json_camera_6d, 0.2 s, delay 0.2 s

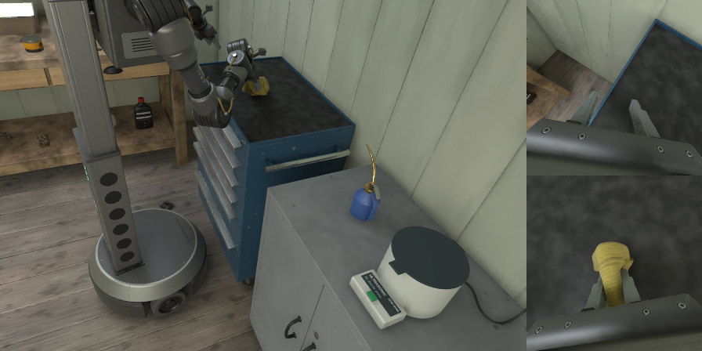R -33 -376 1535, 28 44 85, 70 51 -49, 24. L -228 -603 1676, 34 38 86, 69 52 -50, 56. Base. Camera 1343, 9 -76 -64
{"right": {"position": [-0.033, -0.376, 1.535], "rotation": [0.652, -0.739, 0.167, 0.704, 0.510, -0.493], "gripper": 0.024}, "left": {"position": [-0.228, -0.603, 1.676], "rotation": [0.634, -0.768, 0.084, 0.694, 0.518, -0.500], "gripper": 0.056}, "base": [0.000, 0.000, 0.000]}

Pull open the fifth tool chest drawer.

{"right": {"position": [-0.012, -0.390, 1.473], "rotation": [0.698, -0.708, 0.108, 0.636, 0.544, -0.547], "gripper": 0.015}, "left": {"position": [-0.228, -0.603, 1.676], "rotation": [0.634, -0.769, 0.084, 0.694, 0.518, -0.500], "gripper": 0.056}, "base": [0.000, 0.000, 0.000]}
